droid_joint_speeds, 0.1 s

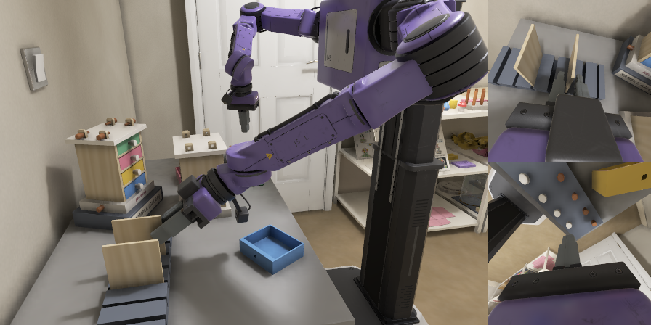R joints 106 45 55 125 63 89 -11, 365 -178 118, -8 -15 -98, 88 -48 0, 0. L joints 78 68 67 101 -7 37 -93, 605 364 81, 82 2 -57, 3 -100 0, 22. Torso joints 790. Base. Camera 520 936 428, -12 -92 -36, -99 14 -3

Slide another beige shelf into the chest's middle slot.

[0.00, 0.00, 0.00, 0.00, 0.00, 0.00, 0.00, 1.00, 0.00, 0.00, 0.00, 0.00, 0.00, 0.00, 0.00, 1.00, 0.000, 0.000, 0.000, 0.00]
